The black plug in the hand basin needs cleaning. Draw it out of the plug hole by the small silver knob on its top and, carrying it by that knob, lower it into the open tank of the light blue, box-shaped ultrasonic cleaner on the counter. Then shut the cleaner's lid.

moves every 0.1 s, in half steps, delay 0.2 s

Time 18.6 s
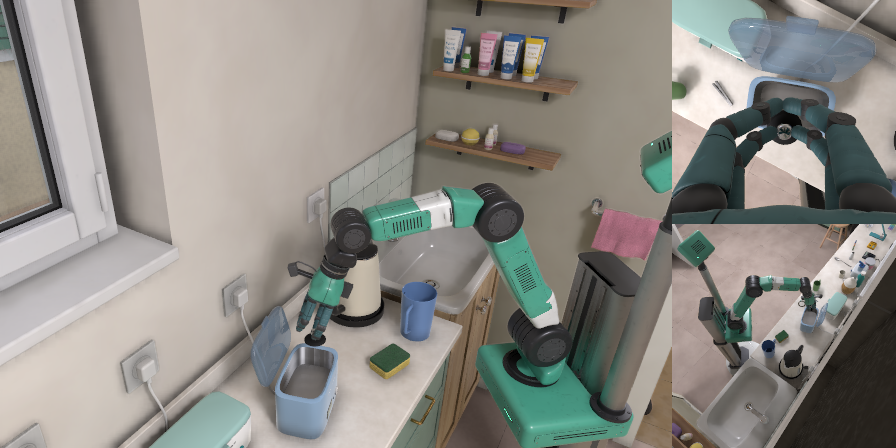C528 R489689484467594494503508600000t518493644i518505644m482515647r482485646e585623502

R496524497t500499501i500501501m500494498r500506498
R500508498t500498501i500502502m500495499r500505499
Rt500498500i500502501m500494498
Rt500502498i500497498m500490496r500510496
Rt500509496i500487493m500481492r500519492
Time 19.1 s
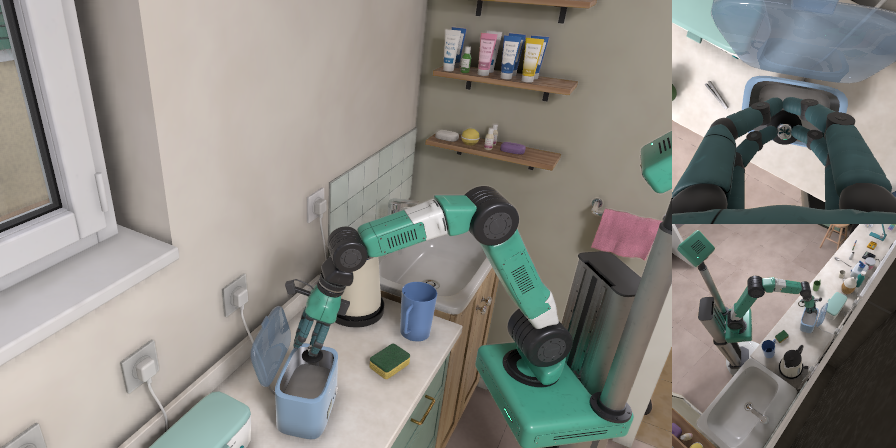C528 R488697483466594494503508600000t518492645i518507645m482516647r482484647e582625501

Rt500514493i500481489m500474488r500526488
Rt500509496i500487493m500479491r500520491
Rt500501499i500497499m500490496r500510496
Rt500497501i500502501m500495498r500505498
Ri500502501
Rm500494498
Rt500505498i500494497m500487495r500512495
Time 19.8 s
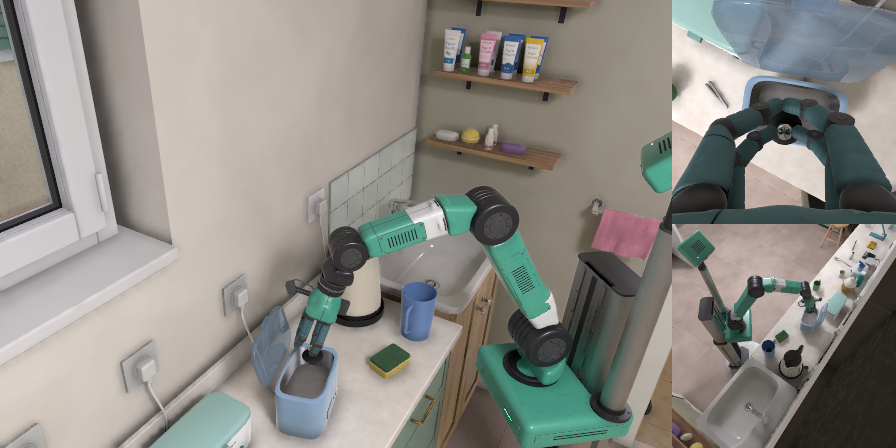C528 R488697483466594494503508600000t518492644i518506644m482516647r482484646e582625501

Rt500512495i500485492m500479491r500521491
Rt500514493i500481489m500474488r500525488
Rt500508496i500488494m500480492r500519492
Rt500501500i500498500m500491497r500509497
Rt500497501i500502502m500495499r500505499
Ri500502501
Rt500499500i500500499m500493498r500507498
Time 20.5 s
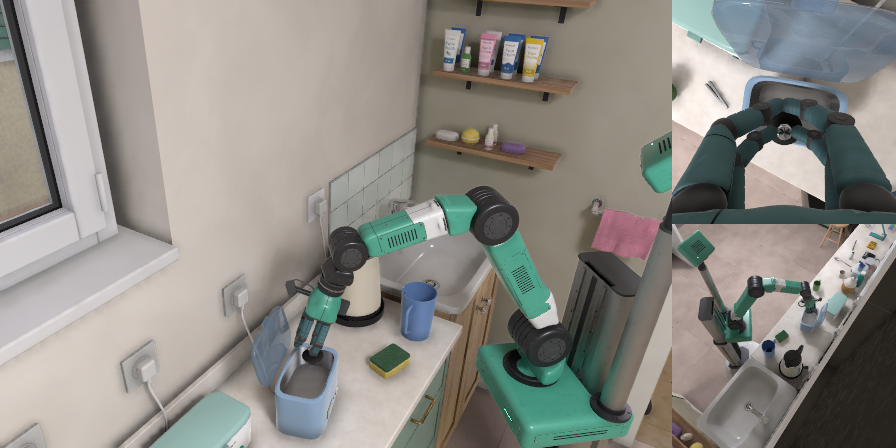C528 R488697483466594494503508600000t518493644i518505644m482516647r482485646e582625501

R500502500t500508497i500490495m500484494r500516494
R497518504t500514493i500481490m500475488r500525488
R495542507
R495560507t500505498i500493497m500485494r500514494
R497568508t500498500i500502501m500495498r500505498
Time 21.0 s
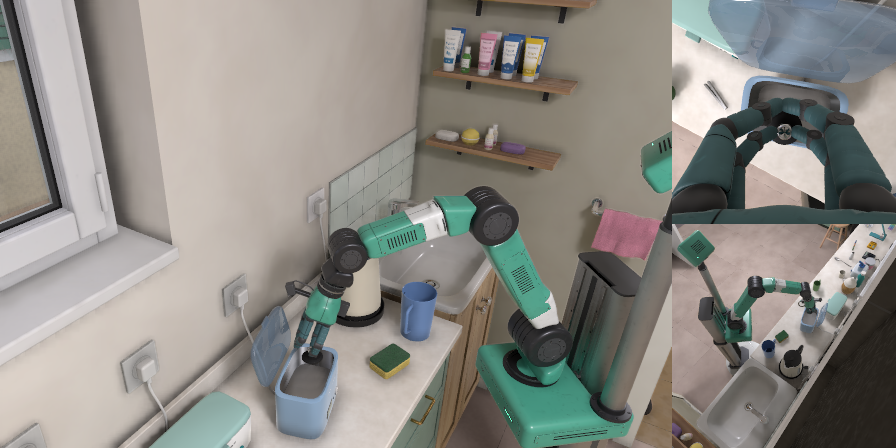C528 R488699483466594494503508600000t518494644i518504644m482515647r482485646e582625501

R499566506t500498500i500503501
R499564504t500499500i500502501
R498556500t500504499i500495498m500488496r500511496
R500548500t500511495i500485492m500479491r500520491
R500538500t500514493i500481489m500474488r500525488
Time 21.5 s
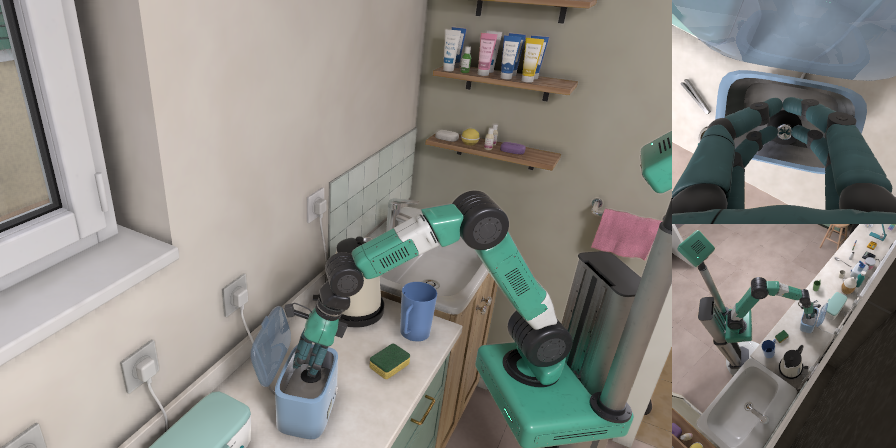C528 R487715485466594494503508600000t518491644i518507645m482516647r482484646e577627501

R500528500t500508496i500488494m500481492r500520492
R500520500t500501500i500498500m500491497r500509497
R500516500t500497501i500503501m500495498r500505499
R500512500i500502501
Rt500499500i500501500m500493498r500507498
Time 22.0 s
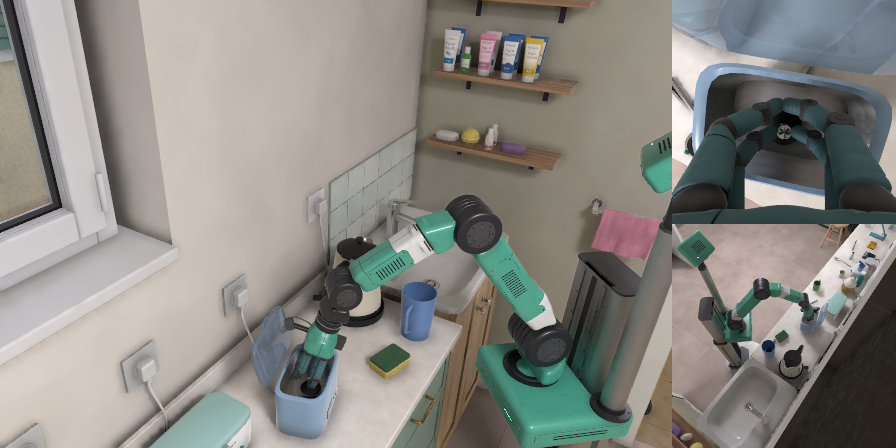C528 R487723485466594494503508600000t518493644i518506644m482516647r482484646e574629501

Rt500507497i500490495m500484494r500517493
Rt500514493i500481490m500476489r500525488
Rt500513494r500525488
Rt500505498i500493497m500486495r500515494
Rt500498501i500502501m500496499r500506498
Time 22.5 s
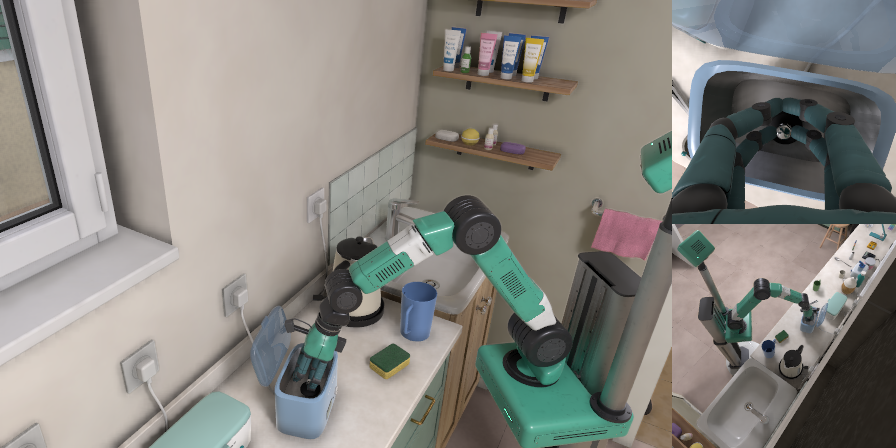C528 R487724485466594494503508600000t518494644i518504644m482515646r482484647e574630500

Rt500498501i500502501
Ri500502501r500506498
Rt500497501i500503501m500496499r500505499
Rt500491501i500510501m500501499r500500499
Rt500486501i500515502m500505500r500496500
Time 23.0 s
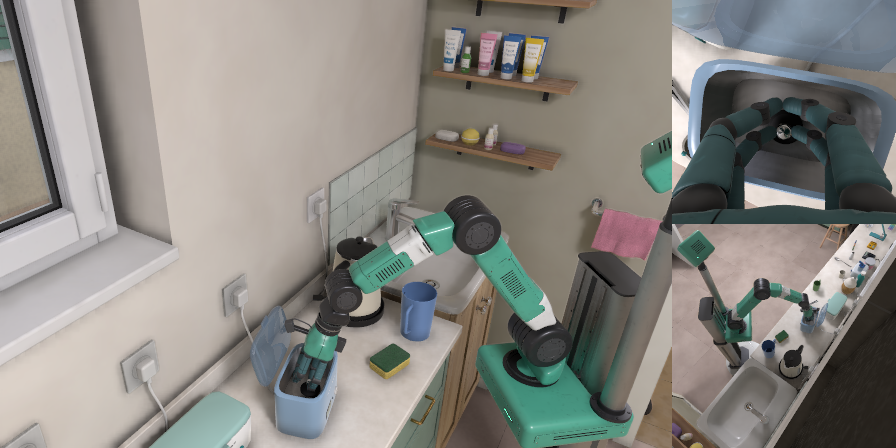C528 R487724485466594494503508600000t518491645i518507645m482516647r482483647e574630500

Rt500488500i500514501m500506500r500495499
Ri500508501r500495500
Rt500498500r500497500
R500480500r500499500
R502454500t500501501
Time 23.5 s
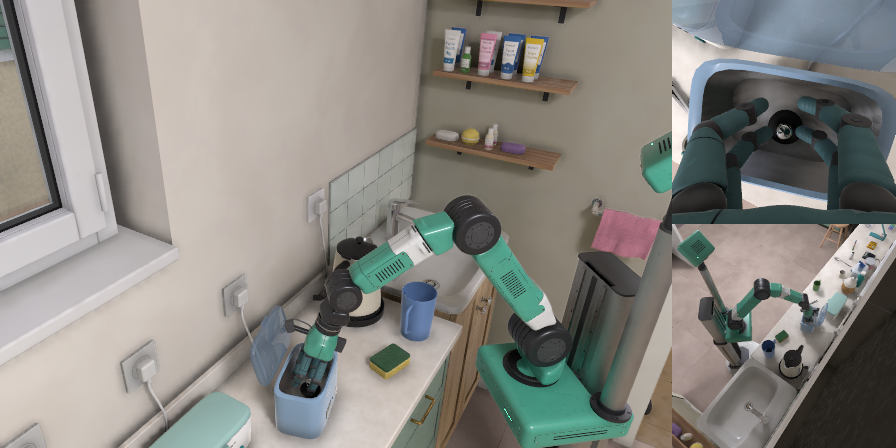C528 R487724485466594494503508600030t518476646i518523647m482521647r482478646e574630501

R500426500
R500414500t500502500i500497500m500498500r500502500
R494408501502506498500t500511500i500489500m500490500r500510500
R487400504502514498500t500504499i500493498m500494499r500506499
R479396505501518496500t500501500i500498500m500499500r500501500
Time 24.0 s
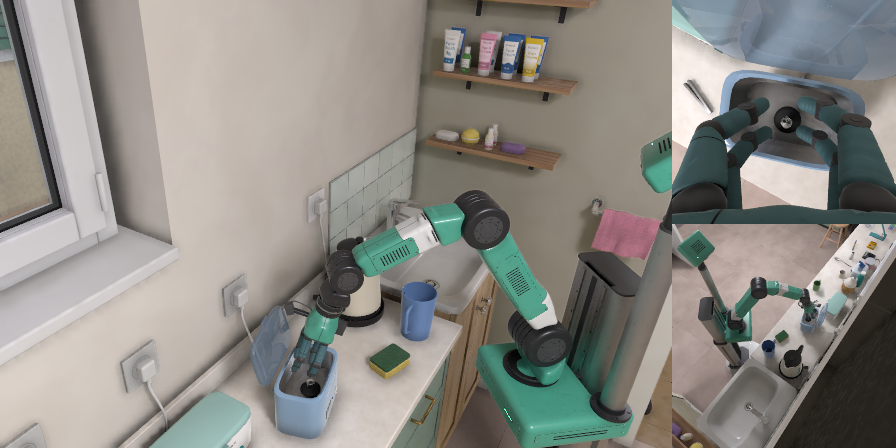C528 R487710485466594494504508600027t518478647i518521647m482521647r482479646e578627501

R477394506501520494500t500502499i500497499m500498499r500502499
R464404508501520494500t500510497i500488496m500488496r500512496
R449420512501518496500t500504500i500496500m500496500r500504500
R435446516500512498500t500499501m500500501r500499501
R426472518t500504499i500493498m500493498r500507498
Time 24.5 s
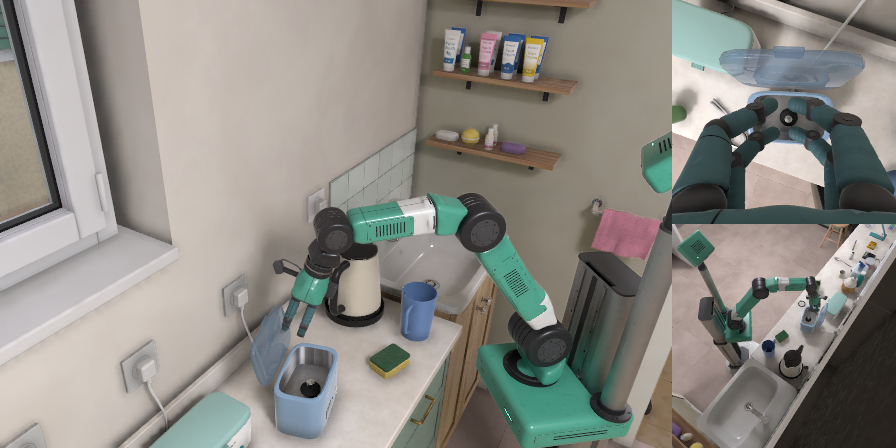C528 R481685486469595500519506598005t518489645i518509644m482510644r482490644e576628501

R432492517t500500501i500499500m500499500r500500501
R445502513t500506498i500491497m500491497r500509497
R466502509t500498501i500506502m500505502r500496502
Rt500498501i500506502
hold
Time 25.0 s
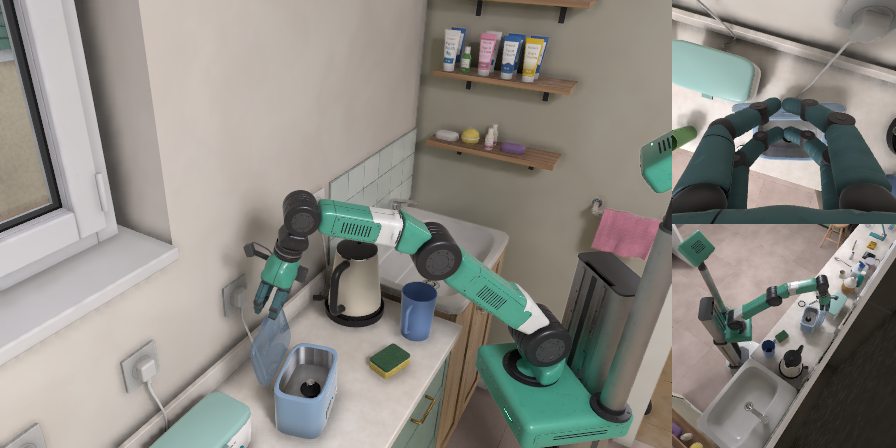C528 R466679490470595501523506597000t518491645i518505644m482506644r482493645e556646500

hold
R500514498
R502530498
R511534498
R519528495
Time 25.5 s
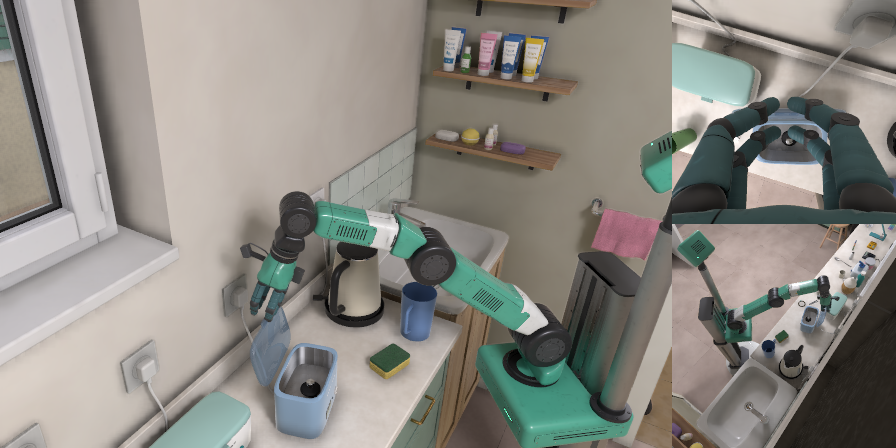C528 R465681490470595501523506597007t518488646i518512646m482512646r482488646e553649500

R536518492
R553508486
R563504484
R563510484500500502500
R563512484499500504500
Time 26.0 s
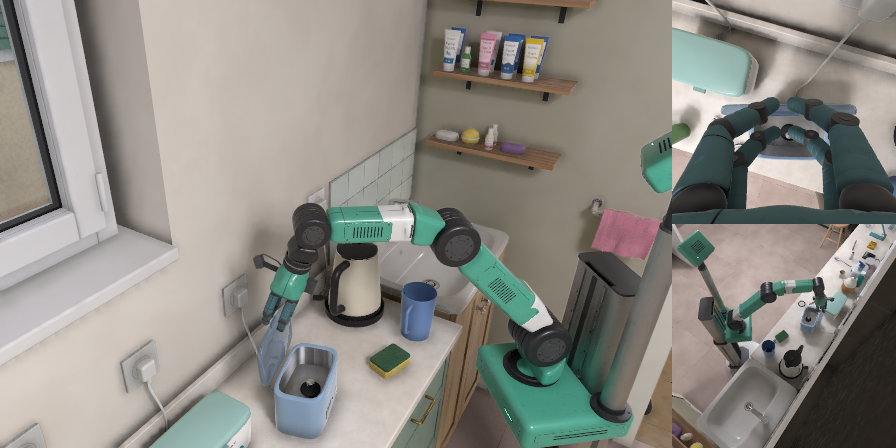C528 R473686489470595501523506597007t518488646i518511646m482512646r482488646e564637500

R565516486499502506500
R561522486499502508500
R559528485499500508500
R555536487499500508500
R550542490499500508500
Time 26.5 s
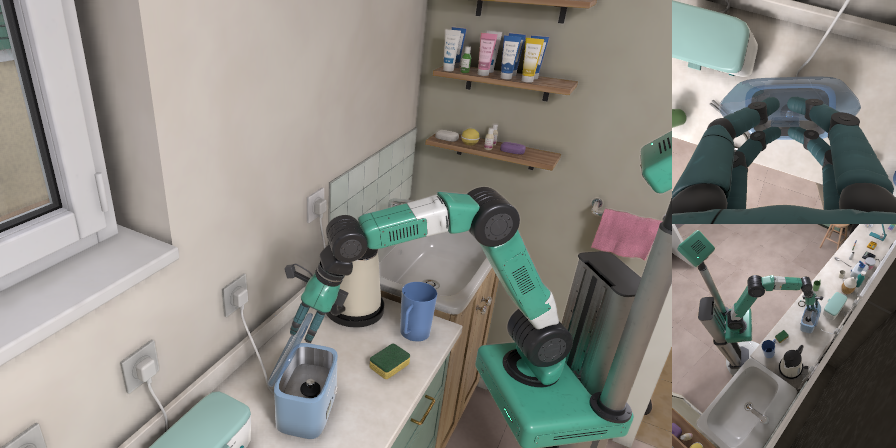C528 R488690485465594501523508597007t518488646i518512646m482512646r482488646e582625500

R546548489499502508500
R542548491499502508500
R536546492499500506500
R529544495499500506500
R525540496499500506500
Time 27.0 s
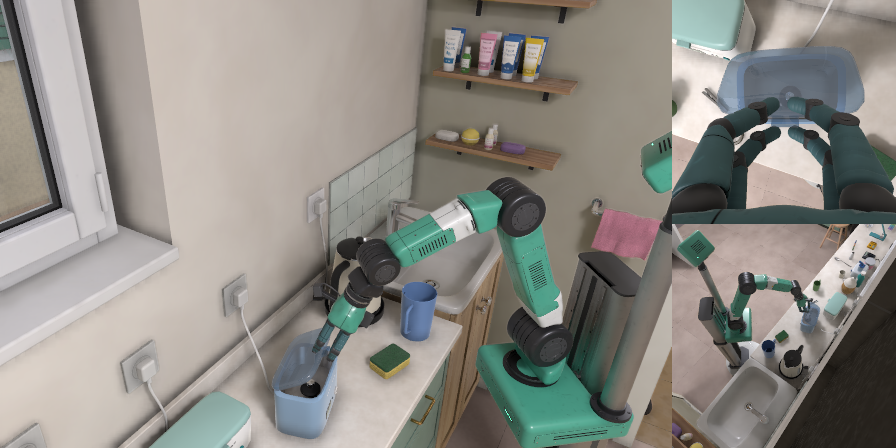C528 R500701482458591500523510597007t518488646i518512646m482512646r482488646e594619501

R519538497
R514532498500500502500
R510528500
R509526497
R507522497
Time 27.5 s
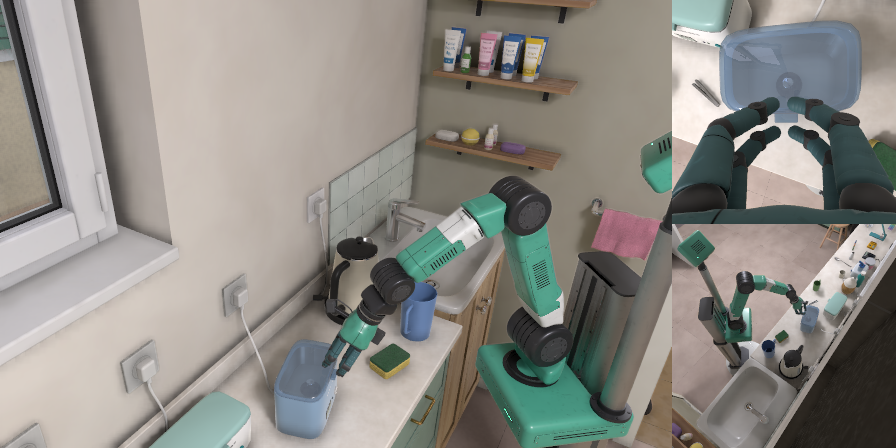C528 R505710481455589500523512597008t518488646i518512646m482512646r482488646e597618501

R506516499
hold
hold
hold
R496478501t500494500i500508501m500506500r500493500
R493452503499500496500t500484500i500520500m500516500r500484500
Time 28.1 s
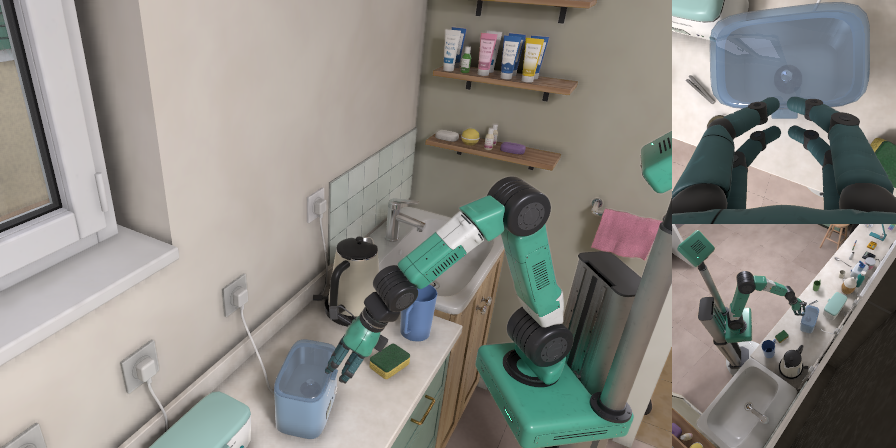C528 R506714481455589500523512597007t518488646i518511646m482512646r482488646e596618500

R489426502499500494500i500517500
R490416500499500494500i500509500
R490420500499500494500
R494430501499500494500
R493446503
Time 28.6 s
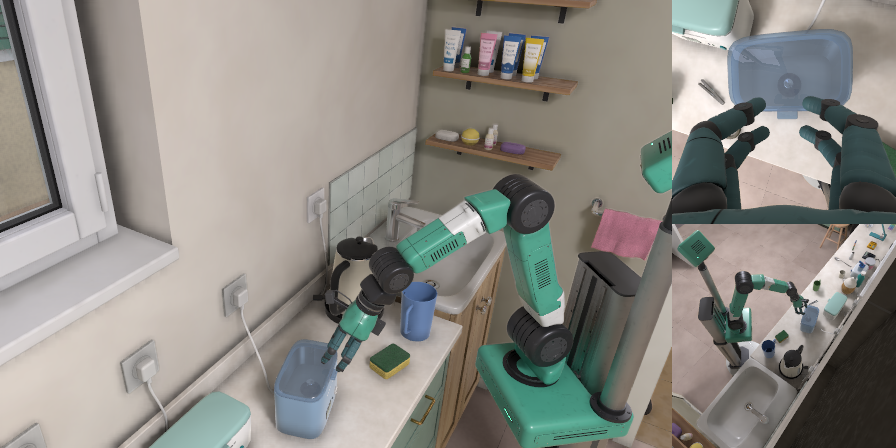C528 R505702481458591499523511597039t518473646i518528646m482527646r482474647e599617502

R496460501501498496500
R498478502
R498492500
hold
hold
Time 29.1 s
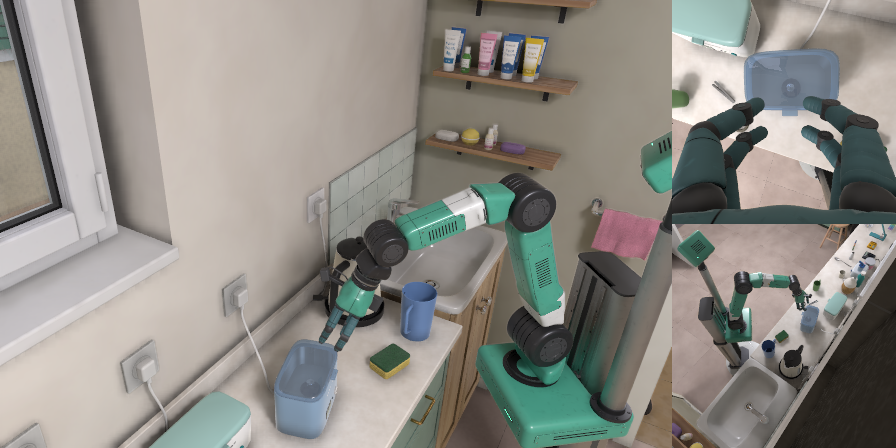C528 R504689482461592499523511597040t518472646i518528647m482528646r482472647e599617502

hold
hold
hold
hold
hold
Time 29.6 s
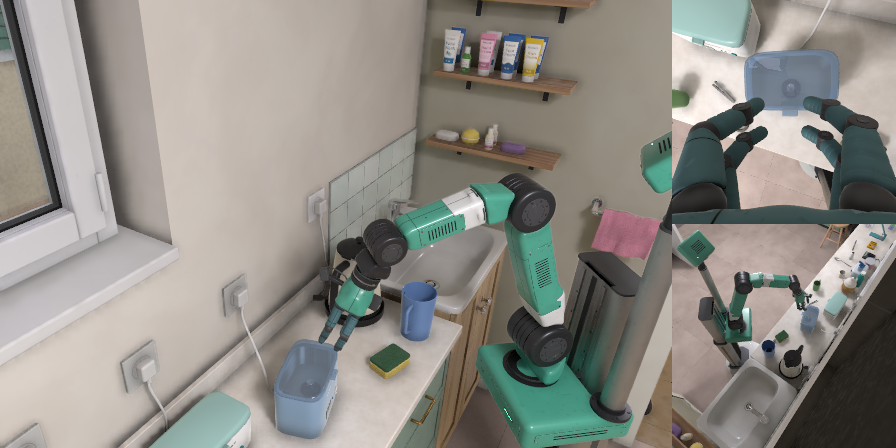C528 R503689482461592499523511597040t518472646i518528647m482528646r482472647e599617502

hold
hold
hold
hold
hold
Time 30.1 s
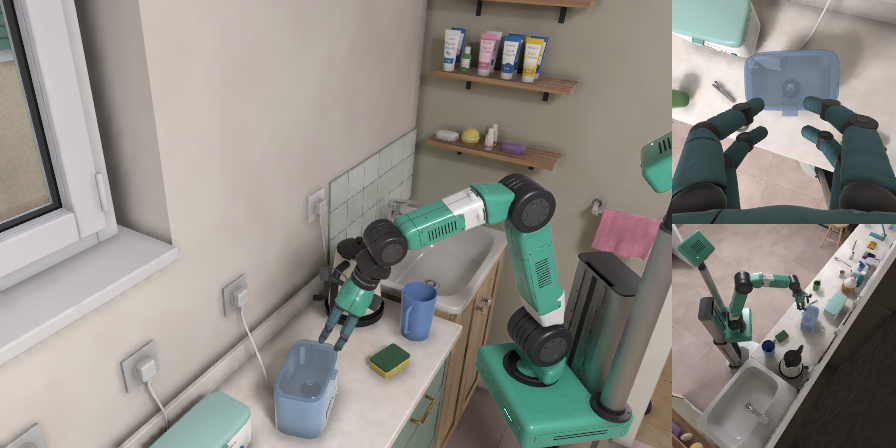C528 R503689482461592499523511597040t518472646i518528647m482528646r482472647e599617502

done
